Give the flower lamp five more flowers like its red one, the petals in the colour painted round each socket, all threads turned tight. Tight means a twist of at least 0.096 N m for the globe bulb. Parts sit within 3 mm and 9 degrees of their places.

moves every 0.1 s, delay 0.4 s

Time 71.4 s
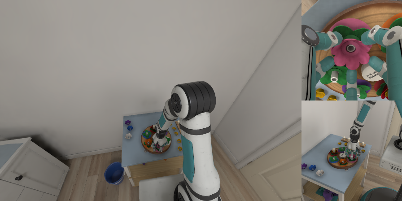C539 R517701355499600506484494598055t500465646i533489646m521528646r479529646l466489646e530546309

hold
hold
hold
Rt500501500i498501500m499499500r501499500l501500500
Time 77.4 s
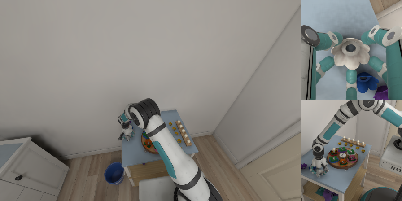C539 R450708381498600506473494596055t500465647i534489647m521529646r479529646l466489646e496572322

R545487494500501500500
R549494493499502500500
R550498493499502500500
R550499493500502499500
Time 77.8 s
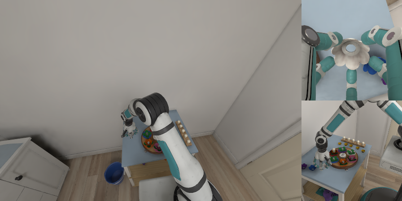C539 R461696380498600506474493596055t500465647i534489647m521529646r479529646l466489646e505561317

R550499493500502499500i496500499
R550499493500502500500
R551500493
R551499493500501499500
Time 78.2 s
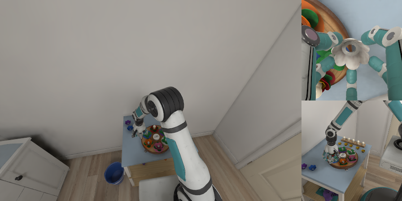C539 R483695377498600506477494597055t500465647i533489647m521529646r479529646l466489646e515554315

R550499493500502499500
R549499493500502500500
R549499493500502500500
R546500494
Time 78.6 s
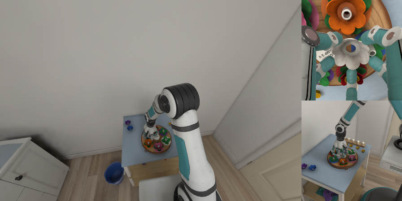C539 R505695374498600506479494598054t500465647i533489647m521529646r479529646l466489646e526550313

R538501495500501499500
R528503495
R518506497500501499500
R510506498
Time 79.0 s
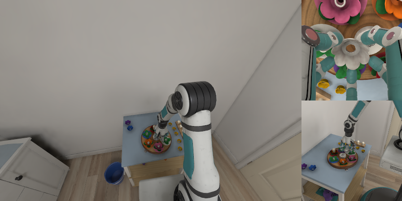C539 R526695371498600506481494598054t500465647i533489647m521529646r479529646l466489646e535547312

Ri496501499r502497499l503500499
R502499499
hold
hold
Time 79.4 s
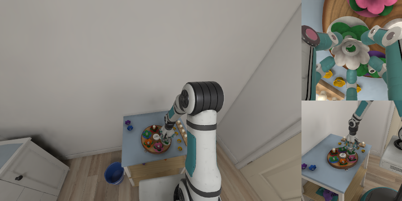C539 R535698369499600505482494598054t500465647i533489647m521529646r479529646l466489646e539548313

R500501499
R500502499501501500500
R501503499
R501503499
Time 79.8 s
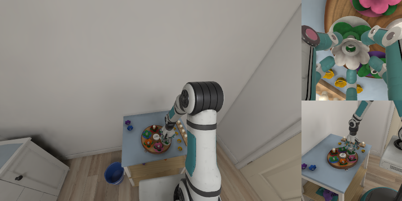C539 R535697369499600506482494598054t500465647i533489647m521529646r479529646l466489646e539548313

R501504499
R501505499
R501506499
R500506499
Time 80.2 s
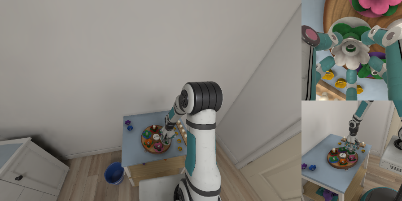C539 R535699369499600506483494598054t500465647i533489647m521529646r479529646l466489646e539548314

R500506500
R501506500
R501504499
hold
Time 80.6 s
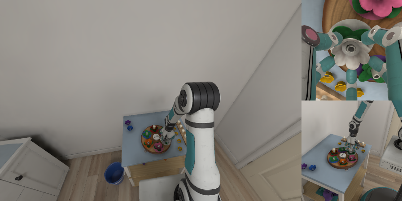C539 R535702369499600506483494598054t500465647i533489647m521529646r479529646l466489646e539550316

hold
Ri497501499m499498499r501498499
Rt500501500i499500500m500499500r500499500l501500500
Rt500499500i501500500m500501500r500501500l499500500
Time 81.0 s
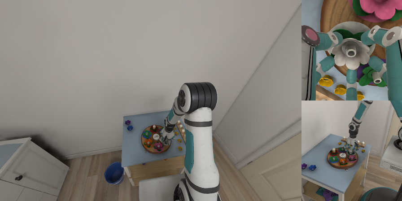C539 R535704369499600506483494598054t500465647i533489647m521529646r479529646l466489646e539551318

Rm500501500r500501500
Rt500499500m501501500r499501500l499500500
Rt500499500i501499500m501501500r499501500l499499500
Rt500497500i503499500m502502500r498502500l497499500
Rt500496500i504499500m502503500r498503500l496499500
Rt500496500r499502500l497499500
hold
R501498499r500501500
R501492499
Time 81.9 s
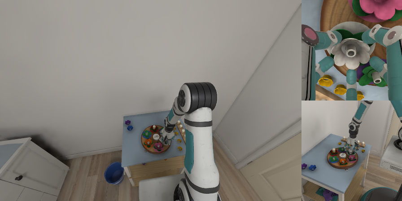C539 R535704369499600506483494598061t500462647i536488647m523531647r477531647l463488646e539551318

R500486500
R494482502500502500500
R486480505500506500500
R474486510500510501500
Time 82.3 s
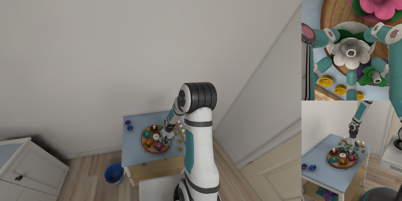C539 R535703369499600506483494598065t500459647i539488647m524533647r476533647l461487647e539550317

R464494514500514501500
R458499516500516500500
R455499517500517500500
R455499517500517501500
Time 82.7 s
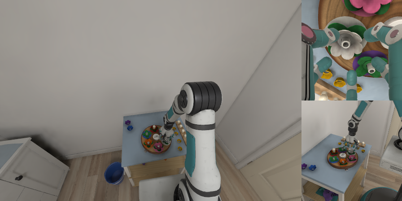C539 R530696371500600507490493599066t500459647i539488647m524533647r476533647l461487647e536547313

R455499517500517501500
R455499517500517501500
R456499517500518500500
R456499517500518500500
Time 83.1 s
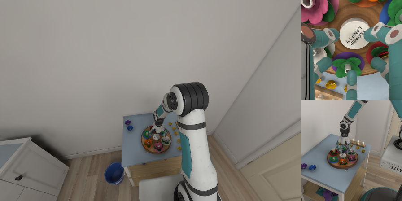C539 R511695379501600506514494599066t500459647i539488647m524533647r476533647l461487647e526552317

R455499517501517501500
R456499517501517501500
R456499517500517501500
R456499518500517501500
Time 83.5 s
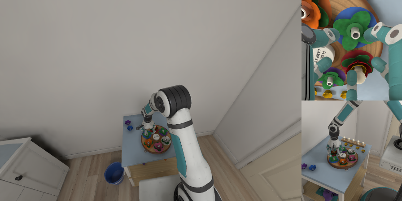C539 R491695387503600505540494591066t500459647i539488647m524533647r476533647l461487647e516559321

R456499518500517501500
R458501516501516501500
R462504514501515500500
R473508511500511500500
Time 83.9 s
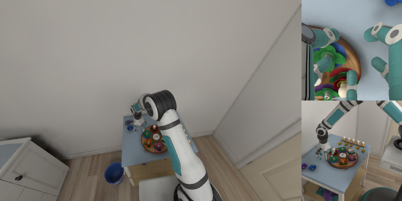C539 R471695395504600504563494577066t500459647i539488647m524533647r476533647l461487647e506568326

R484510506500506501500
R493506503501503501500
hold
hold
